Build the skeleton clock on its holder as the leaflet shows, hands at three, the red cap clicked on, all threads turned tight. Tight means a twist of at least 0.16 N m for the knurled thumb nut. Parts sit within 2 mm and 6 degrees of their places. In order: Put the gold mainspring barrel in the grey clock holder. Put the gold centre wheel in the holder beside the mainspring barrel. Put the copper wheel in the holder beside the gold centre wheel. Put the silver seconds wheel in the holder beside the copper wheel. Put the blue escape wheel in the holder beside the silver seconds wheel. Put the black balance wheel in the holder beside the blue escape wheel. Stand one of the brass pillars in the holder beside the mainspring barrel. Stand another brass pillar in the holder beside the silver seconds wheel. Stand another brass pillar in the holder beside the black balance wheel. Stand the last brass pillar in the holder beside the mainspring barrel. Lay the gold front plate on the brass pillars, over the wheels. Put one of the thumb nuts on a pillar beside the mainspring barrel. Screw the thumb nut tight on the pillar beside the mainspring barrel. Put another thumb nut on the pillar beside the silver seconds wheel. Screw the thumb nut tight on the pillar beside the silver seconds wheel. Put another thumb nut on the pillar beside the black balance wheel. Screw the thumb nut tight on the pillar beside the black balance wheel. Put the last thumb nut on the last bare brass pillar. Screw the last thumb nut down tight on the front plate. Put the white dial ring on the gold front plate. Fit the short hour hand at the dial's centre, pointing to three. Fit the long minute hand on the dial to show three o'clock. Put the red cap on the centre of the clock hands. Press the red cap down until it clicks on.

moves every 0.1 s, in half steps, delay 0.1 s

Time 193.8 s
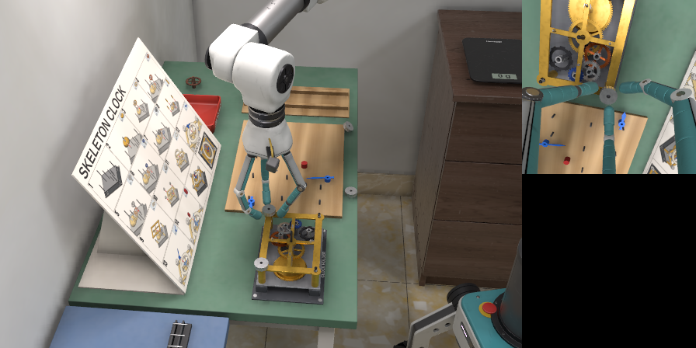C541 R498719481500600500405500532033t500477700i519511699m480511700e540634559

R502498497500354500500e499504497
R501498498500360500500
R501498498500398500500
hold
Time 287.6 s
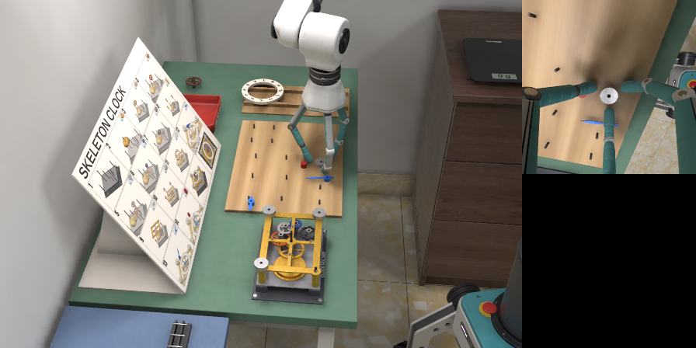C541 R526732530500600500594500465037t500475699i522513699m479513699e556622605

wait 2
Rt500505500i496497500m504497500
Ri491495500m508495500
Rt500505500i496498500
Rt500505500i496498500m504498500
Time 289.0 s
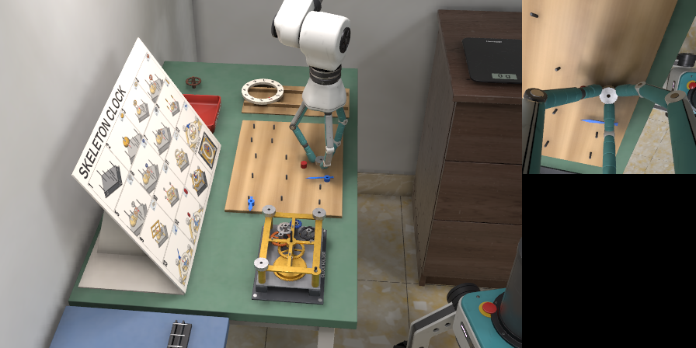C541 R526731530500600500594500466018t500483698i513509699m488508699e556622605

R497446456500438500500t500514496i483488493
R495448436500412500500t500514495i482488492
R495456424500394500500i482487492m518489492
R495464417500384500500t500515495i481487492m518488492e469496443
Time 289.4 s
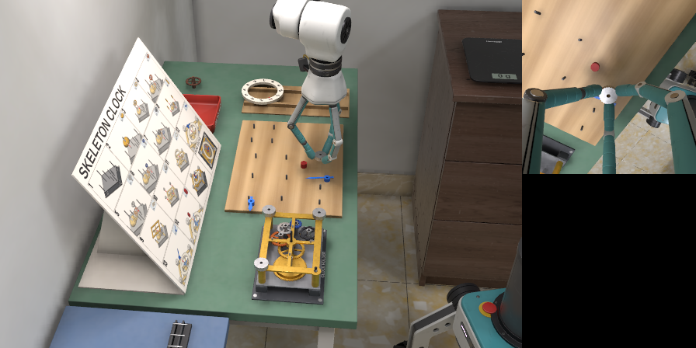C541 R525723523500600500600500501018t500483698i513508699m488507699e555620602

R494472414500378500500t500517495i479486491m521487491e469500436
R494478414500376500500t500517494i479485490e472500436
R494480414500376500500m521486490e471506433
R494482414498376499500e474506435
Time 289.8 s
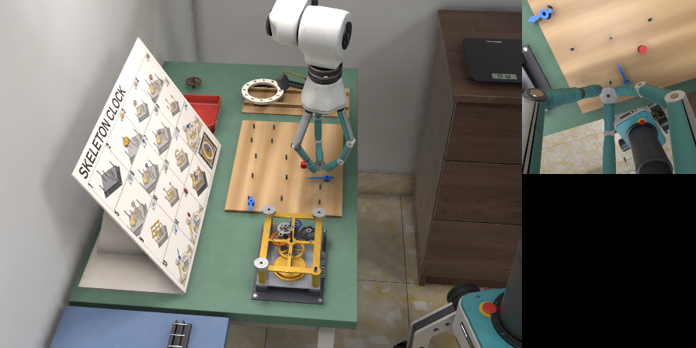C541 R523718509500600501577499564018t500483698i513508699m488507698e550619591

R494482414497376501500e476510436
R494484414497376501500
R494484414499376502500
R494484414499376502500
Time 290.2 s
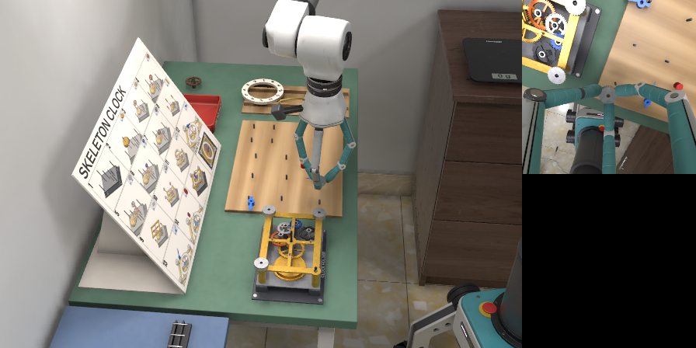C541 R522716496500600500518500598018t500483698i513508699m488507698e545620580

R494484414499376502500
R494484414500376500500
R494484414500376500500e488514424
R494484414500374500500e491512424
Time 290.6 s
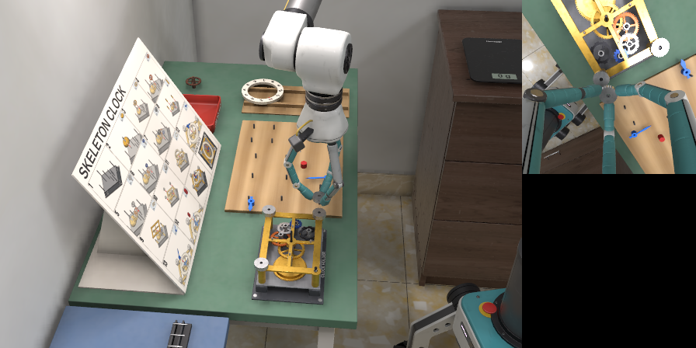C541 R521714482500600500451500587018t500483698i513508699m488507698e542622568

R494482414499374502500e493510423
R494484414499374502500
R494486414499376502500i479485490m520486491
R494486414500376500500
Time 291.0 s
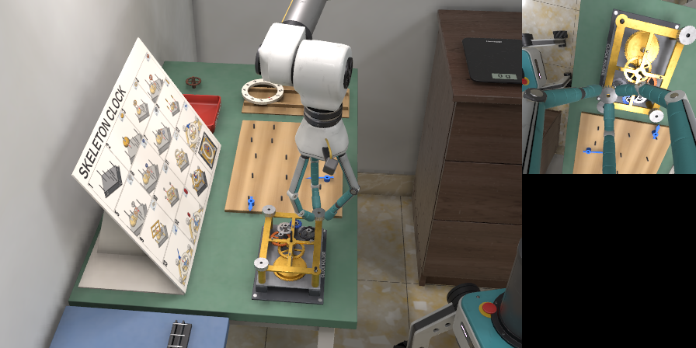C541 R519711468500600500406500534018t500483698i513508699m488507698e541624555

R494490414500376500500
R495494417500378500500
R496504422499388502500
R495512431499402502500
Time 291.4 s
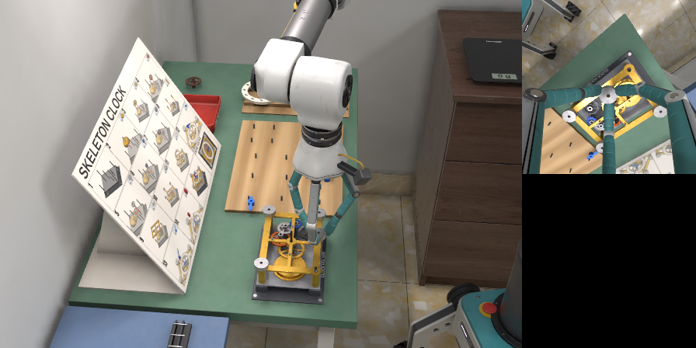C541 R518710454501600500406501466018t500483698i513508699m488507698e541627541

R496524449499424502500
R499532467500450500500
R500530481499472502500
Ri479484490m520485490
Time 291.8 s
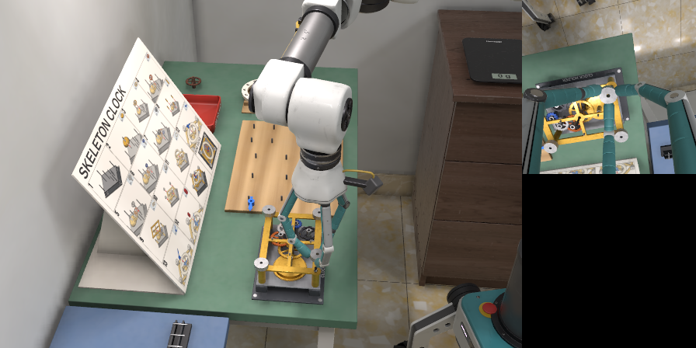C541 R517714446500600500427500431018t500483698i513508699m488507698e543631532

hold
hold
hold
R503498499501496498500
R501500498501494498500
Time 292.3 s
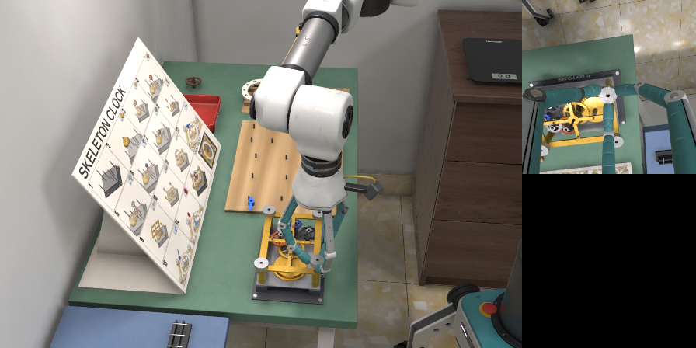C541 R517716445500600499430499429018t500483698i513507699m488506698e543633531

R501500498499488497500
R501502498499486497500
R501502498499482497500
R501502498499482497500
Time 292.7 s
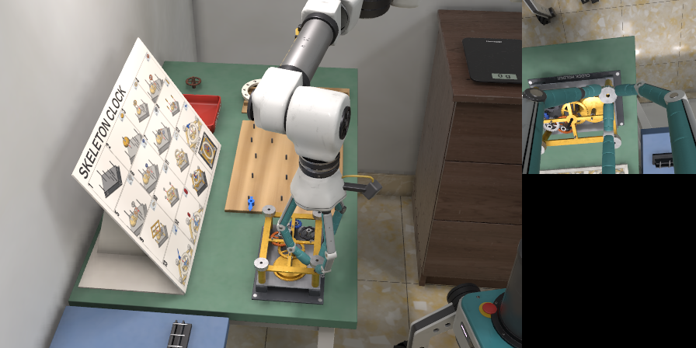C541 R517716445501600499434500425018t500483698i513507699m488506698e543634531

R501500498499484497500i480484490m519486491
R501500498499488497500
R501504498
R501508498
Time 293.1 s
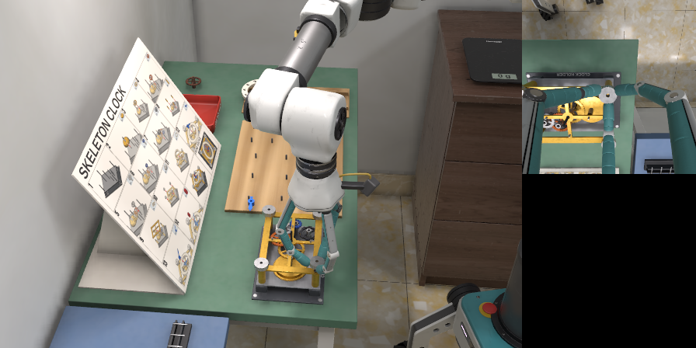C541 R517717445503600499441501419018t500483698i513507699m488506698e543635530

R501510498
R501510498
R503508499
hold
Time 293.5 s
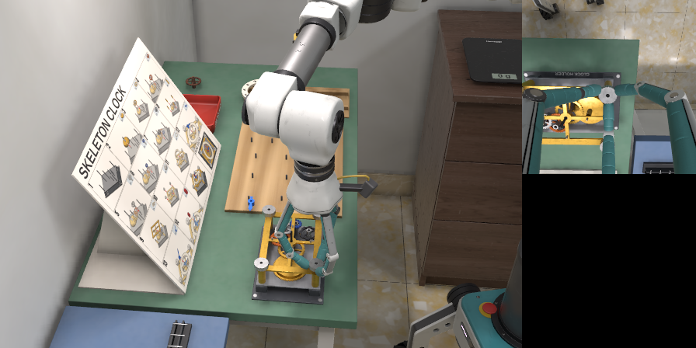C541 R516718445503600499442501419018t500483698i513507698m488506698e543636530

hold
hold
R504498500500546500500
R503498502500592500500e498492508
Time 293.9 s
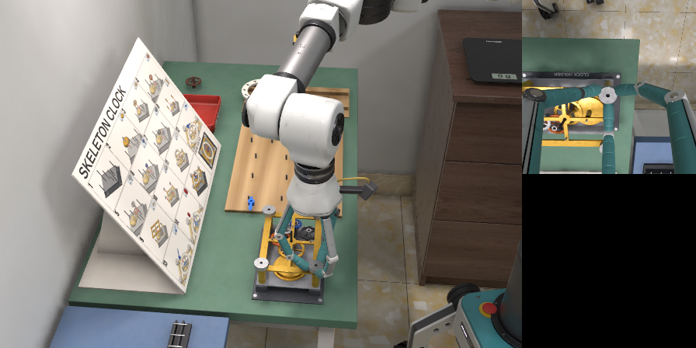C541 R516719445503600499442501419018t500483698i513507698m488506698e543636530

R503498502500632500500
R503498502500646500500
R505498503500650500500m518484491
R506500501500648500500
